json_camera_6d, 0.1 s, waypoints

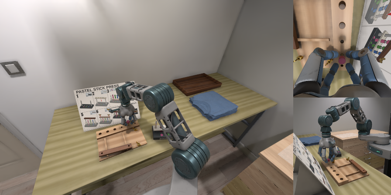R -133 169 860, 0 79 61, 38 -56 73, 38, tips 0 -29 157, 28 0 157, 0 29 158, -28 0 157. Base. Camera 725, 0 -79 -61
{"arm": {"position": [-0.133, 0.169, 0.860], "rotation": [-0.924, -0.234, 0.301, 0.381, -0.564, 0.732], "gripper": 0.038, "thumb": [0.000, -0.029, 0.157], "index": [0.028, 0.000, 0.157], "middle": [0.000, 0.029, 0.158], "ring": [-0.028, 0.000, 0.157]}, "base": [0.000, 0.000, 0.000]}

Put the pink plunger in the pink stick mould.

{"arm": {"position": [-0.133, 0.169, 0.860], "rotation": [-0.924, -0.234, 0.301, 0.381, -0.564, 0.732], "gripper": 0.033, "thumb": [0.000, -0.025, 0.157], "index": [0.023, 0.000, 0.157], "middle": [0.000, 0.024, 0.158], "ring": [-0.023, 0.000, 0.157]}, "base": [0.000, 0.000, 0.000]}
